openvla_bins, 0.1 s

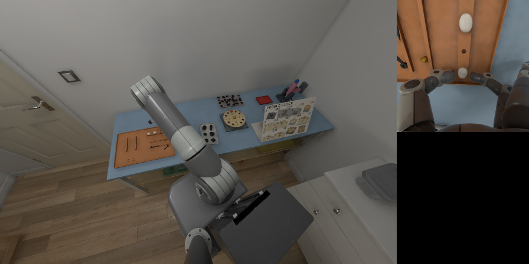R -269 -17 1102, 0 55 83, -23 -81 54, 28, tips 0 -27 158, 30 125 157, 0 24 161, -30 125 157. Base. Head -34 57. Camera 939, 0 -55 -83

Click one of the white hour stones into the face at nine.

128 128 128 128 128 128 47 128 128 128 128 128 128 128 128 128 128 128 128 128 128 128 128 128
